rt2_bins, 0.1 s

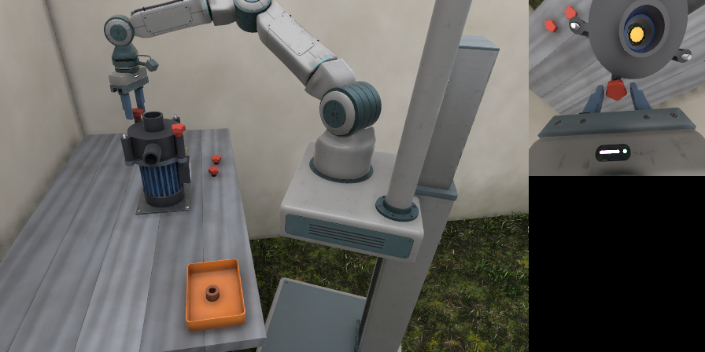R 668 2 1025, 0 0 -100, 1 100 0, 47. Base. Camera 33 814 1401, 24 -82 -52, -96 -29 2

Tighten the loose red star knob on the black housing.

0 128 128 128 128 128 132 145 128 128 128
